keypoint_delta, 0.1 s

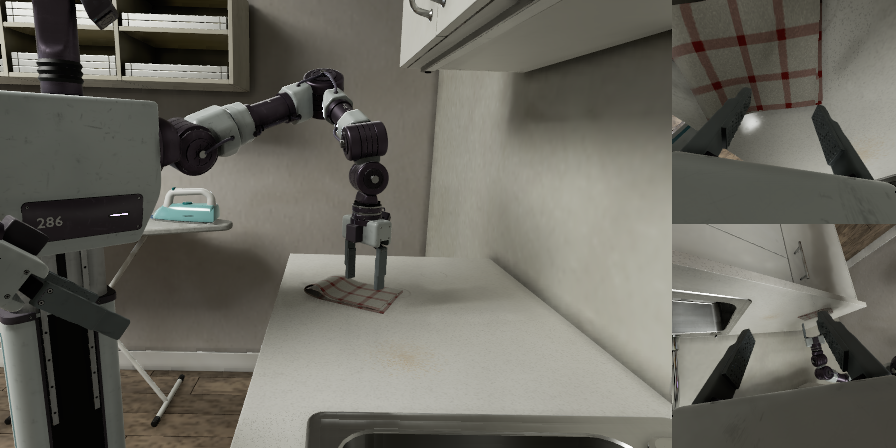R -255 205 457, 53 64 55, -72 0 70, 85. L 72 321 929, 0 100 0, 64 0 -77, 81. Camera 376, 1 21 98, 100 -3 0

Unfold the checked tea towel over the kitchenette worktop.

R500500500 L499500501
